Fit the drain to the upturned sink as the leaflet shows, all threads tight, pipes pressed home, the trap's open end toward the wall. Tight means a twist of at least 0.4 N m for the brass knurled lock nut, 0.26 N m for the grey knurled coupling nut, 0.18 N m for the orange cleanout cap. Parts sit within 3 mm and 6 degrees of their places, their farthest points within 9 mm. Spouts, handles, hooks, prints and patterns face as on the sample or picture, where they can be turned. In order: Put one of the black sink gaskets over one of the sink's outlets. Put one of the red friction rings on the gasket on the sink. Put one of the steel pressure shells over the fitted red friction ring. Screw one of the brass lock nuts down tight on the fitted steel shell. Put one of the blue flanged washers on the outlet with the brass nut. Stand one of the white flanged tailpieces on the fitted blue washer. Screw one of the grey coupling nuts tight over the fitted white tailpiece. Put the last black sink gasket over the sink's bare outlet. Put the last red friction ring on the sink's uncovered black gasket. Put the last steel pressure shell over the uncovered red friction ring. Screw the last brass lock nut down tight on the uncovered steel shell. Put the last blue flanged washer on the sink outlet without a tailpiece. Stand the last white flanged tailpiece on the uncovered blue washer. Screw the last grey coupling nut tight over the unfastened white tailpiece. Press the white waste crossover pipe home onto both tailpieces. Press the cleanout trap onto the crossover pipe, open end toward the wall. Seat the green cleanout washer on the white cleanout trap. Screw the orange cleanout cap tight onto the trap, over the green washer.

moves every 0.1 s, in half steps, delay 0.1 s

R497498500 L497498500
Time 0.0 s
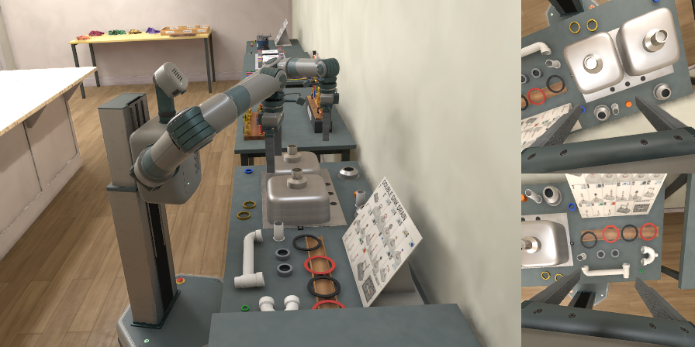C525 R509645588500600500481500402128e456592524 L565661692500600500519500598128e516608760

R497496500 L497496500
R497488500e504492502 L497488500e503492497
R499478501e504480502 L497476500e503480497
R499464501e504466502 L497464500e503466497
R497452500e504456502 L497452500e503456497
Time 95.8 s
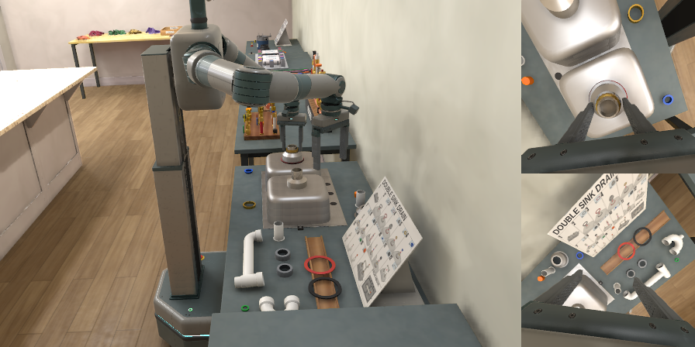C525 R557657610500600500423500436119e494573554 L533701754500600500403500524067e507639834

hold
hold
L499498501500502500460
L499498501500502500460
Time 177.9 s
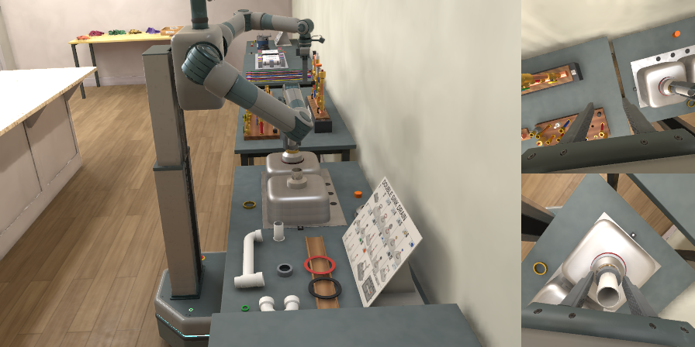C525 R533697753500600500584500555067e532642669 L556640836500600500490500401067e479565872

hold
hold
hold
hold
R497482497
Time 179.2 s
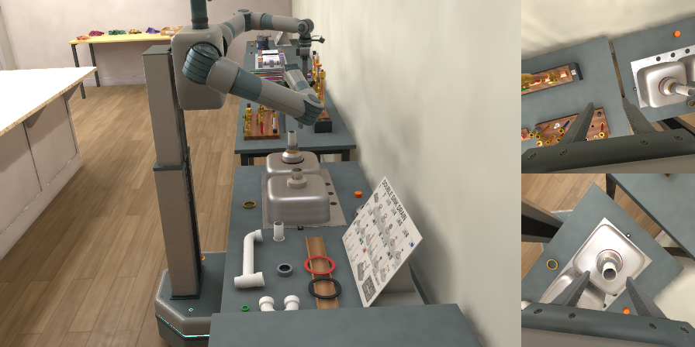C525 R533674751501600501584499555101e544624667 L556640836500600500490500401067e479565872

R504488360499476501500e518472366
R505504354499478501500e503490359
R506512356499478501500
R505516357499480501500
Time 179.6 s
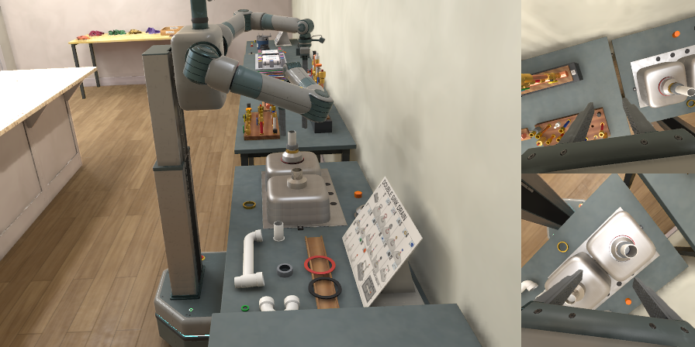C525 R534671729501600501576499565119e548617646 L556640836500600500490500401067e479565872

R505520357499480501500
R505522357499482501500
R505526357499482501500
R506528359500482500500
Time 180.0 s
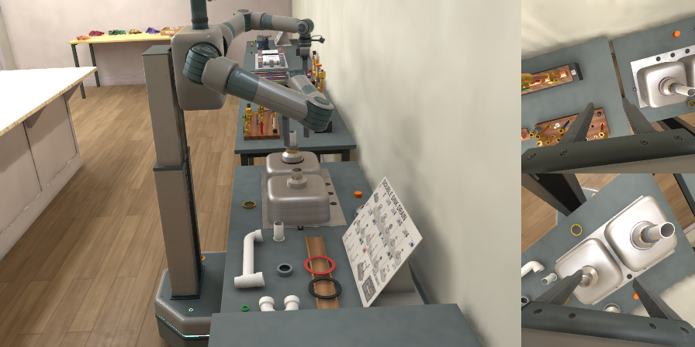C525 R536674706500600500568499573119e545617622 L555640836500600500490500401067e478566872

R506530359500482500500e438484359
R506530359500482500500e431478363
R506530359500482500500e423474367
R506532362500482500500e415480375
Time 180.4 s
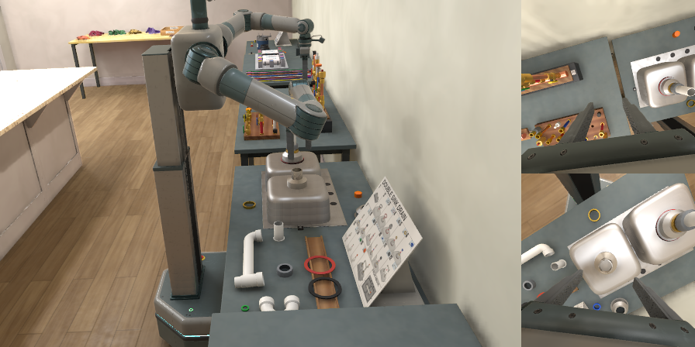C525 R537679683500600501560499580119e535615598 L555640836500600500490500401067e478566872

R506534362500484500500e406486383
R506536362500484500500
R506538359497484500500
R507538360499482499500
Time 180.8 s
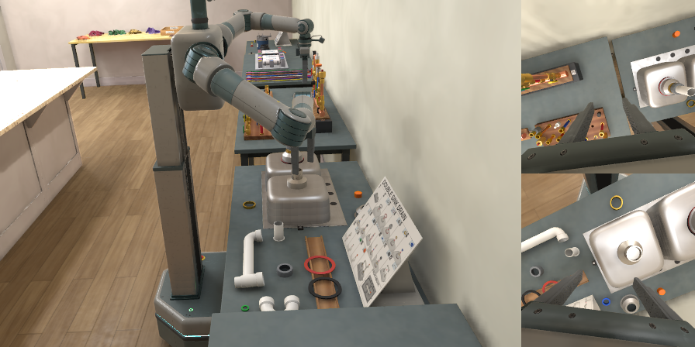C525 R538685660500600501552499586119e519612577 L555640836500600500490500401067e478566872

R506538362499482499500
R506540362500484500500
R504540363500484500500
R506542362500484500500e422462447
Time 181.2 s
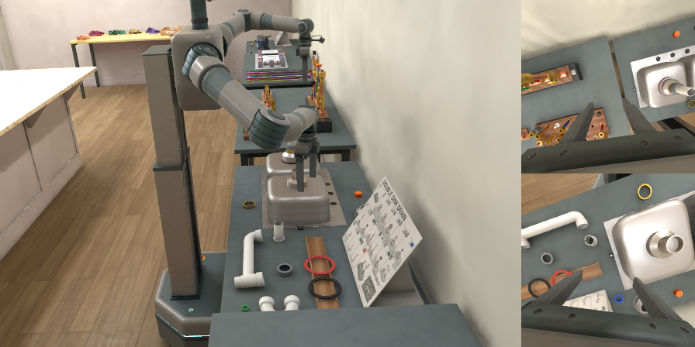C525 R540691638500600501543500590119e503607562 L555640836500600500490500401067e478566872

R507542363499482499500
R507544363499482499500
R506544364499482499500
R506546364500482500500
